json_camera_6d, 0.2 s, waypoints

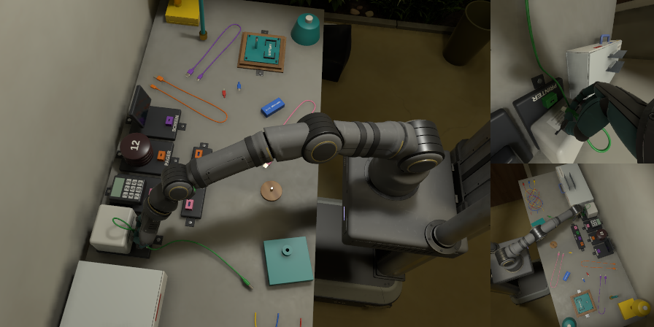R -269 164 999, -66 10 74, -9 98 -20, 1, tips 16 29 90, 16 48 92, 5 38 52. Base. Camera 1047, 4 -44 -90
{"arm": {"position": [-0.269, 0.164, 0.999], "rotation": [0.743, 0.199, 0.639, -0.087, 0.975, -0.204], "gripper": 0.001, "thumb": [0.016, 0.029, 0.090], "index": [0.016, 0.048, 0.092], "middle": [0.005, 0.038, 0.052]}, "base": [0.000, 0.000, 0.000]}

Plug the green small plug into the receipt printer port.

{"arm": {"position": [-0.268, 0.173, 1.013], "rotation": [0.731, 0.171, 0.661, -0.038, 0.977, -0.210], "gripper": 0.000, "thumb": [0.016, 0.039, 0.086], "index": [0.017, 0.039, 0.086], "middle": [0.005, 0.037, 0.053]}, "base": [0.000, 0.001, 0.000]}
